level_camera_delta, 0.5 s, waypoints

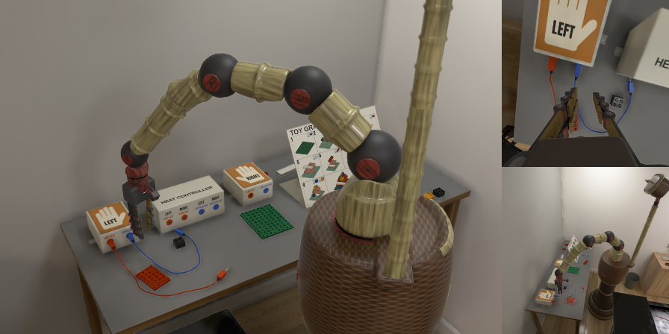R -348 1105 1433, -1 100 0, 68 0 73, 33. Base. Camera 1207, 0 52 85, 100 0 0

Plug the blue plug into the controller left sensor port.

R612536594499463499500 B500500500
